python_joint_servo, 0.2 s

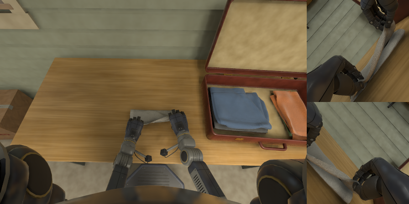R joints -2 -28 -13 92 21 10 -38, 401 -94 872, 61 0 -79, 75 32 58, 0, tips 16 43 122, 22 58 126, 4 57 125, -12 52 122, -28 54 109. L joints 30 -33 -25 81 -38 25 5, 384 81 832, 65 1 -76, -73 31 -61, 0, tips 15 -38 126, 21 -53 126, 4 -52 126, -13 -47 122, -28 -49 109. Torso joints 716. Base. Head 1 60. Camera 97 1 1560, 50 1 -87, 2 -100 0
right.servo_j([-0.042, -0.490, -0.219, 1.614, 0.371, 0.170, -0.659])
right.gripper.move(0.000)
right.move_thumb(0.016, 0.043, 0.122)
right.move_index(0.022, 0.058, 0.126)
right.move_middle(0.004, 0.057, 0.125)
right.move_ring(-0.012, 0.052, 0.122)
right.move_little(-0.028, 0.054, 0.109)
left.servo_j([0.521, -0.570, -0.428, 1.417, -0.655, 0.443, 0.083])
left.gripper.move(0.000)
left.move_thumb(0.015, -0.038, 0.126)
left.move_index(0.021, -0.053, 0.126)
left.move_middle(0.004, -0.052, 0.126)
left.move_ring(-0.013, -0.047, 0.122)
left.move_little(-0.028, -0.049, 0.109)
torso.move(0.716)
base.move(0.000, 0.000, 0.000)
head.move(0.018, 1.048)

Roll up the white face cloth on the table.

right.servo_j([-0.021, -0.491, -0.231, 1.626, 0.372, 0.148, -0.667])
right.move_thumb(0.016, 0.050, 0.119)
right.move_index(0.021, 0.050, 0.122)
right.move_middle(0.004, 0.054, 0.124)
left.servo_j([0.501, -0.572, -0.425, 1.445, -0.661, 0.409, 0.101])
left.move_thumb(0.017, -0.058, 0.119)
left.move_index(0.021, -0.042, 0.122)
left.move_middle(0.005, -0.045, 0.123)
head.move(0.020, 1.046)
